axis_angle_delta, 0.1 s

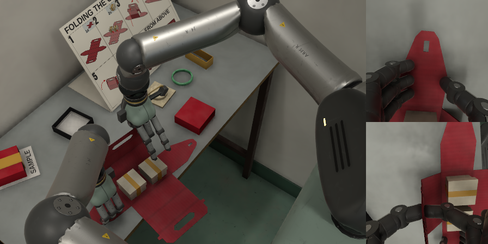R 600 -163 107, 1 0 -100, -97 23 -1, 0, tips 0 -12 128, 23 88 140, 0 2 128, -23 85 142. L 581 37 20, 0 0 -100, 98 -22 0, 35, tips 0 27 145, 23 -26 147, 0 -25 146, -23 -25 147. Base. Camera 101 373 1089, 34 -51 -79, -83 -55 0

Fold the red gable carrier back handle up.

right position: 0.2 0.0 -0.1; thumb: 0.0 1.3 -0.9; index: 0.0 -0.2 0.1; middle: 0.0 -2.0 -1.5; ring: 0.0 -0.5 0.3
left position: -0.2 0.0 -1.2; rotation: -0.54 0.82 -0.18 0.8; gripper: 3.7; thumb: 0.0 0.2 0.1; index: 0.0 0.1 0.2; middle: 0.0 0.0 0.0; ring: 0.0 0.0 0.0
base: 0.0 0.0 0.0
